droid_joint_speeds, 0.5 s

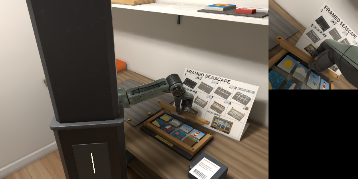R joints 86 0 104 23 -74 -38, 206 -456 101, 0 -1 -100, 67 -74 0, 7, tips 20 39 149, 22 75 150, 8 54 75, -13 52 67. Torso joints 776. Base. Camera -776 -137 782, 88 -5 -47, -7 -100 -3

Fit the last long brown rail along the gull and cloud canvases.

[0.05, 0.06, -0.25, -0.03, 0.21, 0.02, 1.00, 0.000, 0.000, 0.000, 0.000, 0.000, 0.000, 0.000, 0.000, 0.000, 0.000, 0.000, 0.000, 0.000, 0.000, 0.000, 0.000]
